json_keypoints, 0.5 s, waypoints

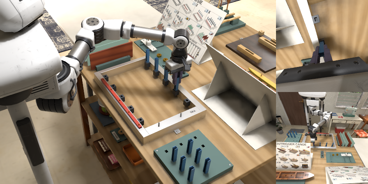R 799 56 96, 0 0 -100, -100 1 0, 13. Base. Camera 87 -824 992, 38 66 -65, 86 -50 0
{"arm": {"points": [799.1, 55.9, 216.2, 815.9, 56.0, 96.2, 782.4, 56.3, 96.2]}, "base": [0.0, 0.0, 0.000]}

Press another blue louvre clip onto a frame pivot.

{"arm": {"points": [799.0, 55.7, 226.6, 821.4, 55.9, 106.6, 777.0, 56.2, 106.5]}, "base": [0.0, 0.2, 0.000]}
